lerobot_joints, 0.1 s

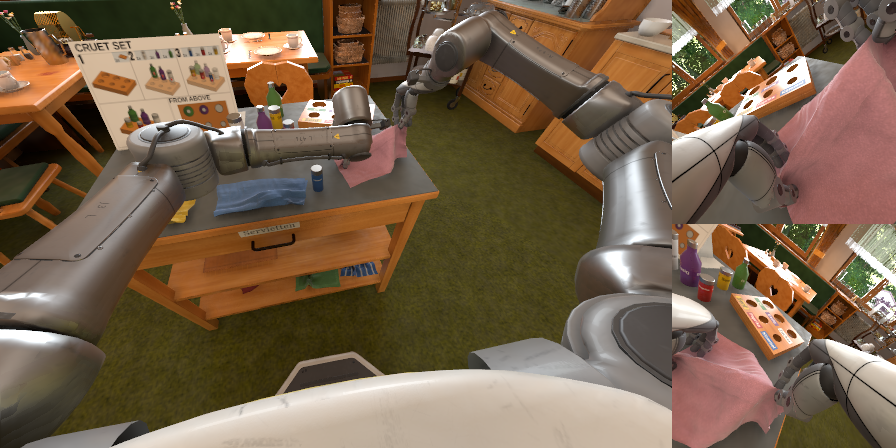R joints 66 66 -46 82 -107 70 -158, 725 -310 916, 0 0 -100, 99 13 0, 0, tips 19 49 131, 25 63 134, 3 49 134, -11 51 131. L joints 85 14 -79 80 48 -82 90, 714 -139 823, 0 0 -100, -100 -6 0, 32, tips 14 -26 134, 25 -73 135, 7 -74 136, -11 -75 131. Torso joints 563. Base. Camera 131 -15 1254, 61 -10 -79, -17 -99 0
{"right_j1.pos": 66.4, "right_j2.pos": 66.0, "right_j3.pos": -46.5, "right_j4.pos": 82.3, "right_j5.pos": -107.4, "right_j6.pos": 69.6, "right_j7.pos": -157.9, "right_grip.pos": 0, "right_thumb_x.pos": 18.6, "right_thumb_y.pos": 49.5, "right_thumb_z.pos": 131.0, "right_index_x.pos": 24.7, "right_index_y.pos": 62.7, "right_index_z.pos": 134.3, "right_middle_x.pos": 3.4, "right_middle_y.pos": 49.1, "right_middle_z.pos": 134.3, "right_ring_x.pos": -11.3, "right_ring_y.pos": 51.4, "right_ring_z.pos": 130.9, "left_j1.pos": 85.2, "left_j2.pos": 13.9, "left_j3.pos": -78.6, "left_j4.pos": 79.9, "left_j5.pos": 47.7, "left_j6.pos": -82.0, "left_j7.pos": 90.3, "left_grip.pos": 31, "left_thumb_x.pos": 14.5, "left_thumb_y.pos": -25.5, "left_thumb_z.pos": 134.0, "left_index_x.pos": 24.6, "left_index_y.pos": -73.4, "left_index_z.pos": 135.4, "left_middle_x.pos": 6.7, "left_middle_y.pos": -73.7, "left_middle_z.pos": 135.5, "left_ring_x.pos": -11.3, "left_ring_y.pos": -74.9, "left_ring_z.pos": 131.0, "t1.pos": 562.5, "forward.pos": 0.0, "left.pos": 0.0, "turn_left.pos": 0.0}

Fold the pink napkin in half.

{"right_j1.pos": 66.4, "right_j2.pos": 66.0, "right_j3.pos": -46.5, "right_j4.pos": 82.4, "right_j5.pos": -107.4, "right_j6.pos": 69.6, "right_j7.pos": -157.9, "right_grip.pos": 0, "right_thumb_x.pos": 19.9, "right_thumb_y.pos": 68.0, "right_thumb_z.pos": 121.7, "right_index_x.pos": 22.6, "right_index_y.pos": 49.2, "right_index_z.pos": 129.0, "right_middle_x.pos": 5.5, "right_middle_y.pos": 42.1, "right_middle_z.pos": 130.1, "right_ring_x.pos": -11.2, "right_ring_y.pos": 52.4, "right_ring_z.pos": 131.2, "left_j1.pos": 85.2, "left_j2.pos": 13.9, "left_j3.pos": -78.6, "left_j4.pos": 79.9, "left_j5.pos": 47.7, "left_j6.pos": -82.0, "left_j7.pos": 90.3, "left_grip.pos": 23, "left_thumb_x.pos": 15.5, "left_thumb_y.pos": -29.5, "left_thumb_z.pos": 134.0, "left_index_x.pos": 24.6, "left_index_y.pos": -68.4, "left_index_z.pos": 135.4, "left_middle_x.pos": 6.7, "left_middle_y.pos": -67.7, "left_middle_z.pos": 135.5, "left_ring_x.pos": -11.3, "left_ring_y.pos": -70.9, "left_ring_z.pos": 131.0, "t1.pos": 562.6, "forward.pos": 0.0, "left.pos": 0.1, "turn_left.pos": 0.0}
